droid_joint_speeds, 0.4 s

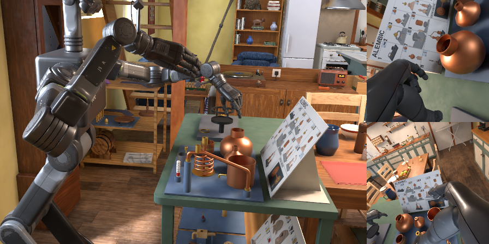R joints 56 72 -8 124 93 -73 86, 390 -235 445, 22 83 -52, 96 -27 -1, 96, tips 15 -12 123, 21 106 124, 4 106 125, -13 107 122, -28 104 102. L joints 66 47 -55 85 69 -62 -24, 603 264 155, 27 18 -95, -65 76 -4, 47, tips 15 -5 125, 15 -89 125, 7 -44 74, -10 -40 66, -22 -39 59. Torso joints 365. Base. Camera 463 -1359 609, -5 95 -30, 100 6 3

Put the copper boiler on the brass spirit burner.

[0.00, 0.00, 0.00, 0.00, 0.00, 0.00, 0.00, 0.00, 0.000, 0.000, 0.000, 0.000, 0.000, 0.000, 0.000, 0.000, 0.000, 0.000, 0.000, 0.000, 0.000, 0.000, 0.000, 0.13, -0.43, -0.18, -0.08, -0.17, -0.02, 0.09, 0.51, 0.000, 0.000, 0.000, 0.000, 0.000, 0.000, 0.000, 0.000, 0.000, 0.000, 0.000, 0.000, 0.000, 0.000, 0.000, 0.000, 0.000, 0.000, 0.000]
